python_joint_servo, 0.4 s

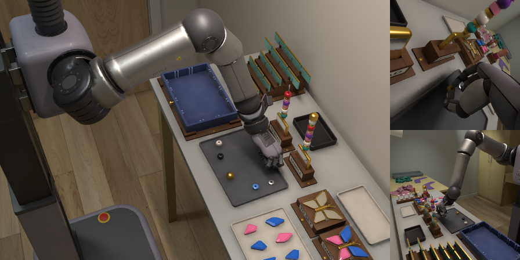R joints 117 3 3 95 99 40 -34, 504 -252 25, 0 0 -100, 27 -96 0, 4, tips 15 26 90, 16 49 91, 5 36 56, -8 34 51. Torso joints 812. Base. Camera -2 -937 1088, 26 61 -75, 92 -39 0
arm.servo_j([2.033, 0.060, 0.049, 1.667, 1.733, 0.697, -0.601])
arm.gripper.move(0.004)
arm.move_thumb(0.015, 0.026, 0.090)
arm.move_index(0.016, 0.049, 0.091)
arm.move_middle(0.005, 0.036, 0.056)
arm.move_ring(-0.008, 0.034, 0.051)
torso.move(0.812)
base.move(0.000, 0.000, 0.000)

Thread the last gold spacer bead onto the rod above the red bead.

arm.servo_j([2.326, 0.107, 0.111, 1.782, 1.816, 0.768, -0.875])
arm.gripper.move(0.000)
arm.move_thumb(0.016, 0.031, 0.088)
arm.move_index(0.016, 0.044, 0.089)
arm.move_middle(0.005, 0.037, 0.053)
arm.move_ring(-0.008, 0.035, 0.047)
